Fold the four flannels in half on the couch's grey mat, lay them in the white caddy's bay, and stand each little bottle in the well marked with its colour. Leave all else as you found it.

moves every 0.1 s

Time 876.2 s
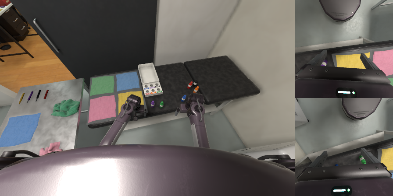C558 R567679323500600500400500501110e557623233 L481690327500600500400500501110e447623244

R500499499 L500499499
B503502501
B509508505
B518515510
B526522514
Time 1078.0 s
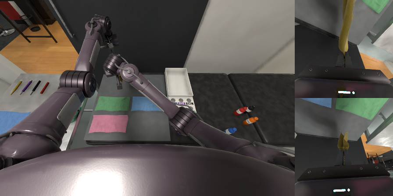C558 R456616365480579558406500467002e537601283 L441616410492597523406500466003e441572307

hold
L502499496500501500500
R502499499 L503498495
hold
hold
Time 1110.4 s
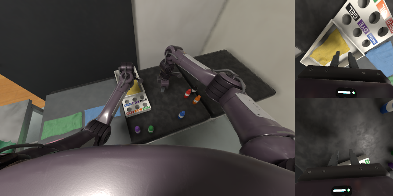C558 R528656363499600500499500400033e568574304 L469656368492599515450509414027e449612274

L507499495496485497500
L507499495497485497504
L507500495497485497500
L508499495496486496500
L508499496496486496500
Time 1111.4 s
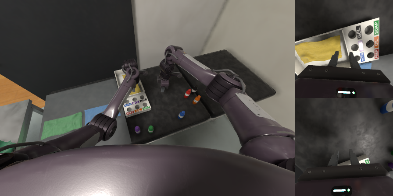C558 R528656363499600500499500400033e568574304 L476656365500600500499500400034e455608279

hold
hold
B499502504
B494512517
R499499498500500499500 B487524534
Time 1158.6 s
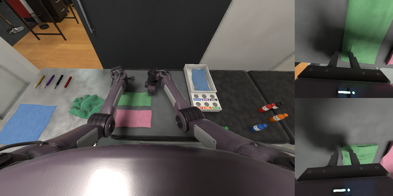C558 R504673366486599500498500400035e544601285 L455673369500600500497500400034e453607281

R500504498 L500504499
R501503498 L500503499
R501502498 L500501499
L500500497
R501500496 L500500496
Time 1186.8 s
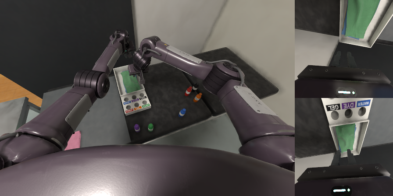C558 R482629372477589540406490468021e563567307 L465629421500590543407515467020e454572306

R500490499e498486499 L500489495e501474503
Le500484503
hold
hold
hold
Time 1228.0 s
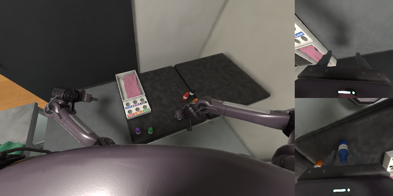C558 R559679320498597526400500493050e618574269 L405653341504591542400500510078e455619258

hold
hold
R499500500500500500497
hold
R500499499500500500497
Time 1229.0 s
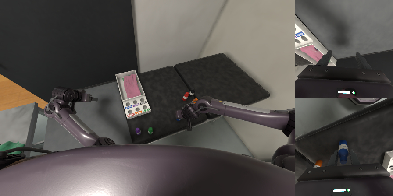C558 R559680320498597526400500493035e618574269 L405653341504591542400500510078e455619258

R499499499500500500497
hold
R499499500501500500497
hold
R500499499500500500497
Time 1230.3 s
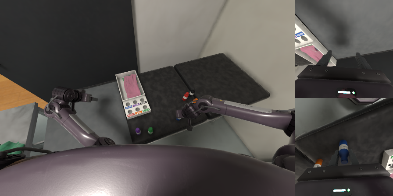C558 R559678320498597526400500493031e619573269 L405653341504591542400500510078e455619258

R494484501500499500500
R491481502
R485480503500498500500
R480480505500497499500
R474482506500496499500
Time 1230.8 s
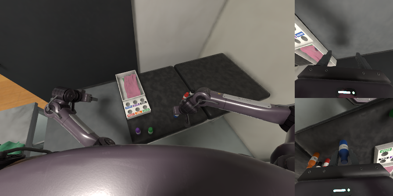C558 R551667323497597526401500489031e617572273 L405653341504591542400500510078e455619258

R469486508500496500500
R465490509500495500500e477504527
R461493511500495500500
R457496511500494500500
R455498511500494500500
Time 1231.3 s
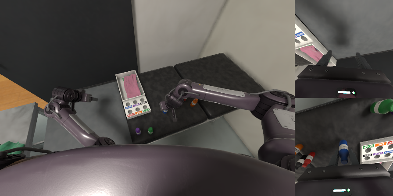C558 R529663329495597525402500479031e604576286 L405653341504591542400500510078e455619258

R454499512500494500500
R454499512500494500500
R455499512500493500500e460502521
R455499512501493500500
R455498512501494501500
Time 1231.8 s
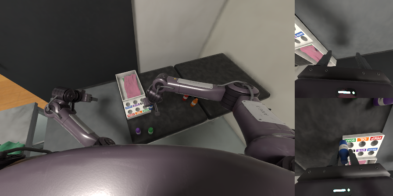C558 R504663336492597524406500467031e582579298 L405653341504591542400500510078e456619258

R455499512500494501500
R455499512500493500500
R456499511500494500500
R457499511501494500500e456494506
R459500511501494500500
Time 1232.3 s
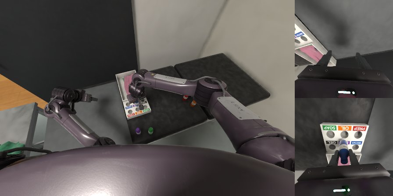C558 R479663343489597523410500455031e558579303 L405653341504591542400500510078e456619258

R464502510500495500500
R469503508500496501500
R475505506501496501500
R482506504501497500500
R488506503500498500500
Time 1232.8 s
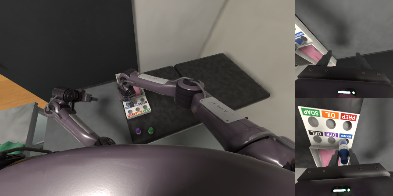C558 R464666347487597522414500449031e538577301 L405653341504591542400500510078e456619258

R493505501
R497503500
R500502499
hold
hold
hold
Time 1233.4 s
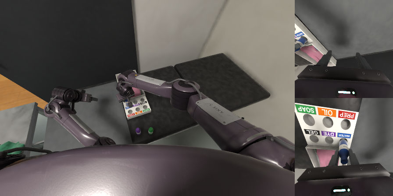C558 R462668348487597522414500449031e535578299 L405653341505591542400500510078e456619258

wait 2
R502499499
R503499499
hold
R501498498
hold
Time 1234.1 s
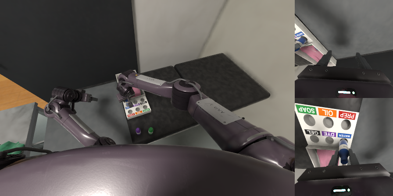C558 R462668348487597522414500449031e535578299 L405653341504591542400500510078e456619258

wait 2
R501500499
R501500498
R500500497
R501502498
R501503498
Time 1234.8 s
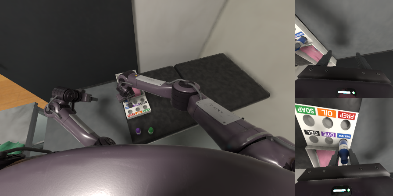C558 R462669348487597522414500449031e535578299 L405653341505591542400500510078e456619258

R501504498
R501505498
R501506499
R501507499
R501508499
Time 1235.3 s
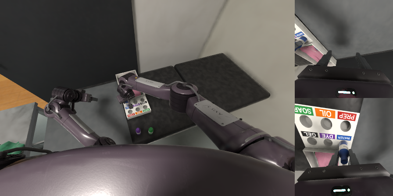C558 R462672348487597522414500449031e533580298 L405653341504591542400500510078e456619258

R502508499
R502507498
R501506499
R501503499
R501501498
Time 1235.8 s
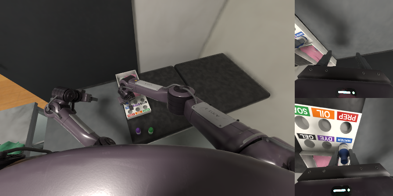C558 R462677348487597522414500449031e531581296 L405653341504591542400500510078e456619258

hold
hold
R501500499500500500514
hold
hold
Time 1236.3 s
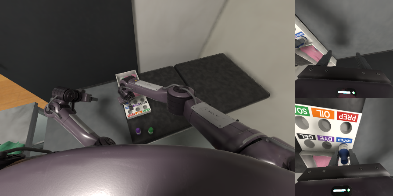C558 R462677348487597522414500449031e531581296 L405653341504591542400500510078e456619258

hold
hold
hold
hold
R502498498
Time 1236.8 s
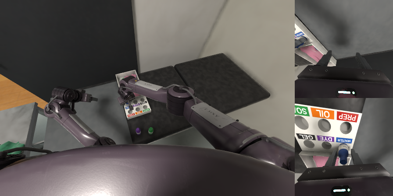C558 R462678348487597522414500449045e531582296 L405653341505591542400500510078e456619258

hold
hold
hold
R501497499
R501494499
R502490499
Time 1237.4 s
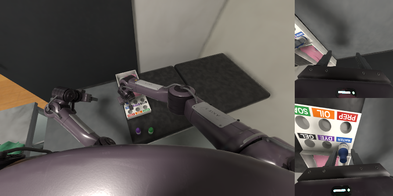C558 R462676348487597522414500449045e532581297 L405653341505591542400500510078e456619258

R502486498
R502482496e508491506
R503479494500499500503
R505478490
R507478484500499500505
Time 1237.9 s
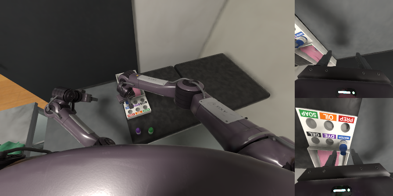C558 R463667345487597522415500448046e538578301 L405653341505591542400500510078e456619258

R511481477
R514485470500499500500
R516490462500498500500e527505502
R518494457500497500500e527505501
R520498454500497500500e526507498
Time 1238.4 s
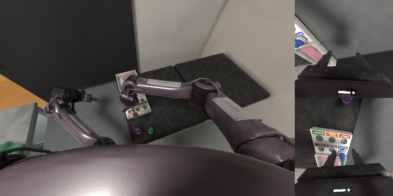C558 R471660327486596522416500445050e553579303 L405653341505591542401500510078e456619258

R521500453499497500500e524509496
R520503454499497500500e520509495
R518505457500497500500
R516508462
R514512468500498500500
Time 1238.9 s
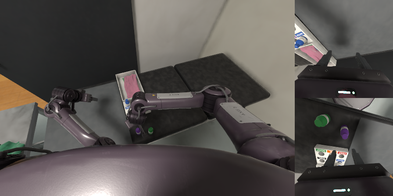C558 R482663302484596521419500441050e565585300 L405653341505591542401500510078e456619258

R511516476
R508519482
R505520488
R503519493
R502518497e501502498
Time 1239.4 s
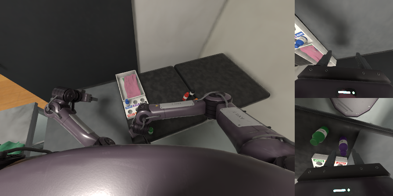C558 R485673295484596521420500440050e568590296 L405653341505591542400500510078e456619258

R502516498
R501512499500499500500
R501509499
R500505499
R501503499
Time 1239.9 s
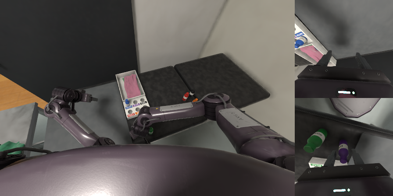C558 R485679295484597521420500440050e568591295 L405653341504591542400500510078e456619258

R501501499
hold
hold
R501499499500500500497
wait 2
R500500499500500500497
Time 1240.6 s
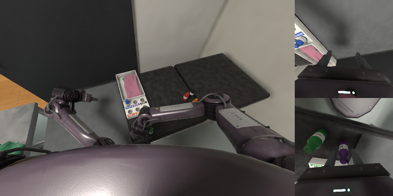C558 R485679295484597521420500440047e568591295 L405653341505591542400500510078e456619258

hold
R501499499500500500497
hold
R501499500500500500497
hold
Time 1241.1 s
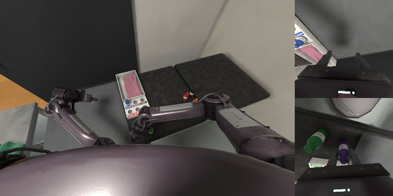C558 R485679295485597521420500440038e568591295 L405653341505591542400500510078e456619258

R500500499500500500497
hold
R501499499500500500497
hold
R501499499500500501497
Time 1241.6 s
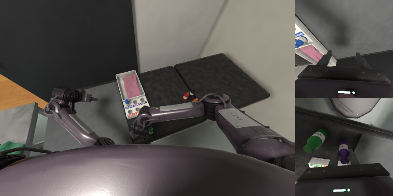C558 R485679295485597520420500440032e568592295 L405653341505591542400500510078e456619258

hold
R501500499501500500497
hold
hold
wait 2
R501498500
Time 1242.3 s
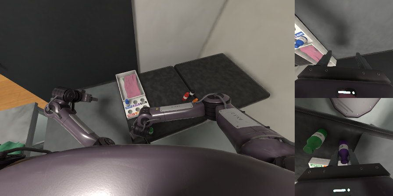C558 R485679295484597521420500440031e568592295 L405653341505591542400500510078e456619258

R501495500
R500491501
R500488502
R500484505500501500500
R499481508
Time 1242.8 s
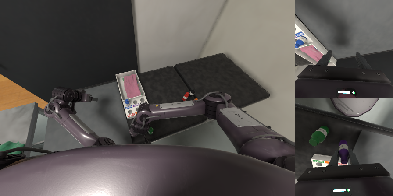C558 R485674296484597521420500440031e568590296 L405653341504591542400500510078e456619258

R498480513e497489508
R498480519
R497482525500501500500
R496486530500502500500
R495490535500502500500
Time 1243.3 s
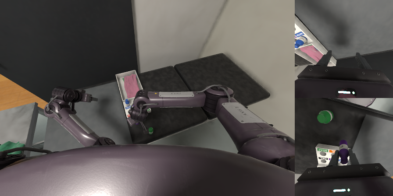C558 R482664311485597521419500442031e567585299 L405653341504591542400500510078e456619258

R495493540500502500500
R494496543500503500500
R494498544500503500500e487489507
R495499543501503501500e485489506
R495500541501502500500
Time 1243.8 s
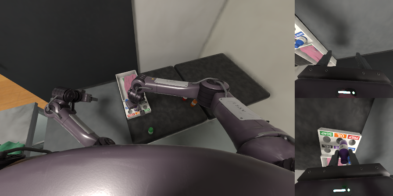C558 R479664335486597522416500446031e560580302 L405653341504591542400500510078e456619258

R495502537500502500500
R496504533500502500500
R497505526
R498506519501501501500
R499506513
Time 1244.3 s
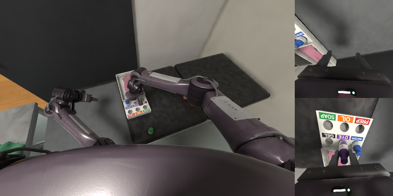C558 R477667351487597522414500448031e551578303 L405653341504591542400500510078e456619257

R500505507
R501503503
R501502501
hold
hold
hold
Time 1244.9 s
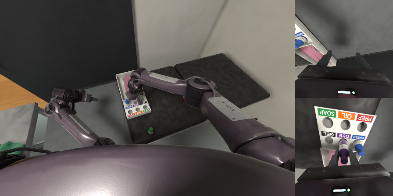C558 R476669352486597522414500448031e548578302 L405653341505591542400500510078e456619257

hold
R501500499
R501501499
R501502498
R501503498
R501504499
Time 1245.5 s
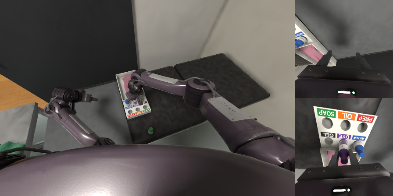C558 R476670352486597522414500448031e548579302 L405653341504591542400500510078e456619257

R501505499
R501505498
R501506499
R501507499
R501508499
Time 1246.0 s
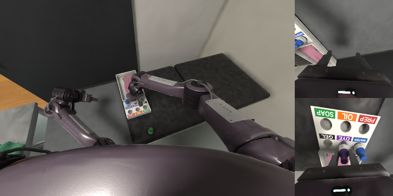C558 R476674352486597522414500448031e547581301 L405653341504591542400500510078e456619257

R501508499
R501507499
R501505498
hold
R501500499
R501500499
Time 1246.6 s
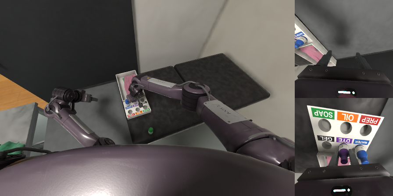C558 R476678352486597522414500448031e545582300 L405653341504591542400500510078e456619257

hold
hold
R501500499500500500514
hold
hold
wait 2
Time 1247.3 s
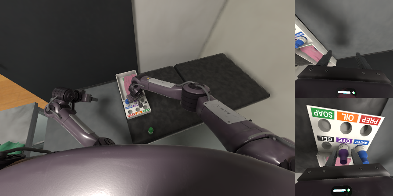C558 R476678352486597522414500448045e545582300 L405653341505591542400500510078e456619257

hold
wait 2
R501497499
R501494499
R502490499
R502486499
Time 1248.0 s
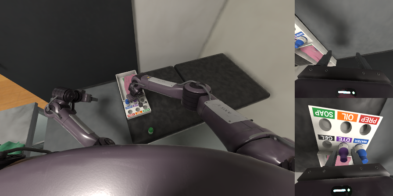C558 R476676352486597522414500448045e546582301 L405653341505591542400500510078e456619257

R503482499500501500500e504491506
R505479499e506489507
R509477500500501500500
R514477500500502500503
R523481501500504500500
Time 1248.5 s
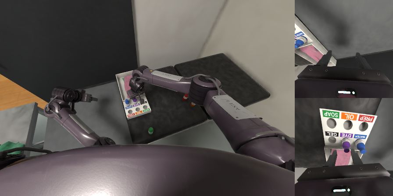C558 R479665353487597523413500450045e553576304 L405653341505591542401500510078e456619258

R532484503500506500504
R540488504500507500500
R546493504500507500500
R549497504500507500500
R552499504500508500500e537496493
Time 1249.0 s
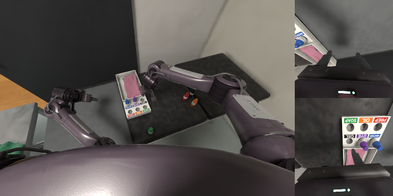C558 R502659355490596524408500462049e573575303 L405653341505591542401500510078e456619258

R553499505500508500500e536494492
R554499506500508500500e534495490
R554499505499508500500
R553499505500508500503
R553500505500508500500
